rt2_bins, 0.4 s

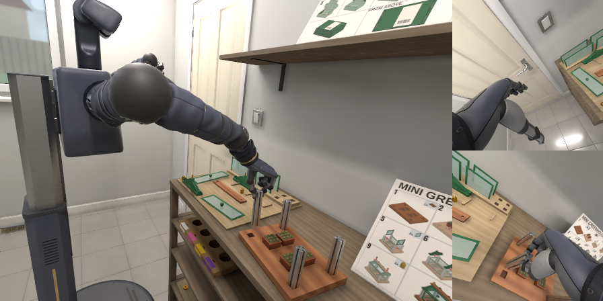R 433 -476 165, 3 -2 -100, 98 -22 3, 5, tips 15 32 124, 16 59 125, 7 45 63, -10 43 56, -22 42 51. L 456 259 388, 0 0 -100, -100 0 0, 96, tips 15 12 123, 21 -106 124, 4 -106 125, -13 -107 122, -28 -104 102. Base. Camera -79 -930 484, 60 75 -26, 79 -61 8

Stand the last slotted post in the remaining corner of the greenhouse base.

0 116 124 122 130 129 127 255 128 128 128 128 128 128 128 128 128 128 128 128 128 128 128 128 128 128 128 128 128 0 128 128 128 128 128 128 128 128 128 128 128 128 128 128 128 128 128 128
